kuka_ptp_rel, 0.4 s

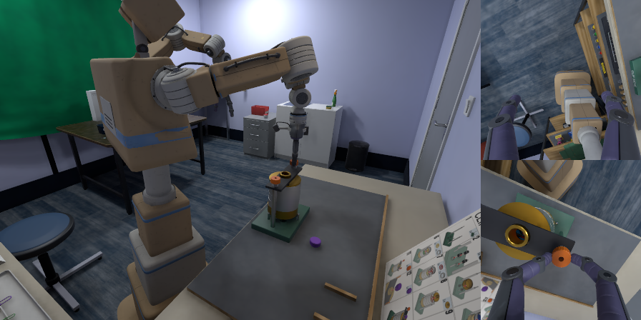R joints 109 33 -118 89 -73 16 103, 438 -305 235, 0 -1 -100, 76 66 0, 26, tips 0 -21 146, 0 21 146. L joints 129 10 -119 90 -68 37 -102, 411 148 353, 0 0 -100, 0 -100 0, 126, tips 0 75 146, 0 -74 147. Torso joints 604. Base. Camera -229 -866 590, 55 74 -38, 81 -59 0

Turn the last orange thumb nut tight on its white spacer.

R: PTP_REL {A1 -1.96, A2 0.39, A3 3.57, A4 -1.25, A5 -2.89, A6 -1.24, A7 45.79}
R: GRIP(11.2)
L: PTP_REL {A1 0.04, A2 -0.05, A3 -0.05, A4 -0.16, A5 -0.03, A6 0.12, A7 -0.13}
